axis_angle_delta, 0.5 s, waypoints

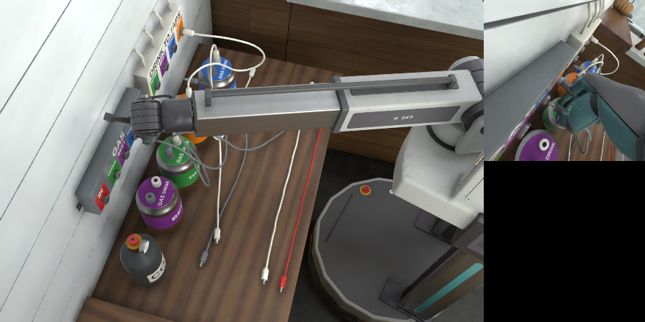R 715 445 1066, 11 22 -97, 35 -92 -17, 12, tips 14 33 122, 23 60 122, 6 60 123, -8 28 65, -17 31 56. Base. Camera 150 905 2155, 26 -42 -87, -85 -53 0

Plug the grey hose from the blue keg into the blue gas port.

position: 0.7 0.2 0.1; rotation: -0.22 0.27 -0.94 0.1; gripper: 0.0; thumb: 0.0 1.2 -0.4; index: -0.1 -0.5 -0.1; middle: 0.0 -0.8 -0.4; ring: 0.0 0.0 -0.2; little: 0.1 0.0 0.1
base: 0.0 0.0 0.0
